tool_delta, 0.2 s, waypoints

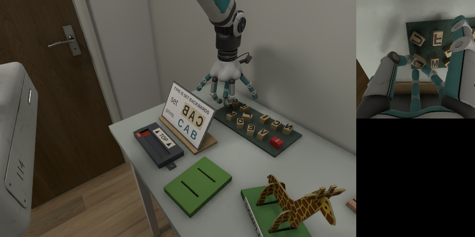R 134 421 646, 0 100 1, -36 1 -93, 26, tips 0 -22 147, 101 -33 138, 13 19 146, -11 15 145, -102 -33 138. Base. Camera 482, -4 61 79, 100 7 0

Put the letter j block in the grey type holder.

R500501494500500500485t500503499i499500502m498496498r500500501l502501502 B500500500
